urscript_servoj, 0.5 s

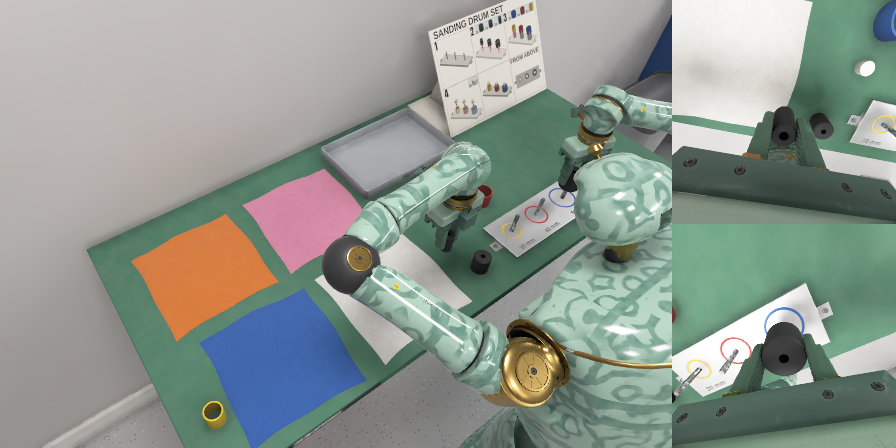R joints 133 75 -92 130 -117 128 -155, 420 -319 87, 0 0 -100, -25 -97 0, 46. L joints 137 32 -89 118 154 -113 124, 435 99 128, -1 0 -100, 0 -100 0, 26. Torso joints 130. Base. Camera 27 675 958, 53 -38 -76, -58 -82 0
servoj([2.3246, 1.3168, -1.5972, 2.2665, -2.0473, 2.2260, -2.6973]) # right
rq_move(148) # right
servoj([2.3861, 0.5647, -1.5575, 2.0611, 2.6962, -1.9716, 2.1570]) # left
rq_move(195) # left
set_torso([0.130])
set_base([0.000, 0.000, 0.0000])

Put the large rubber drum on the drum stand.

servoj([2.2427, 1.3414, -1.6172, 2.3022, -2.0676, 2.1258, -2.6428]) # right
rq_move(170) # right
rq_move(255) # left
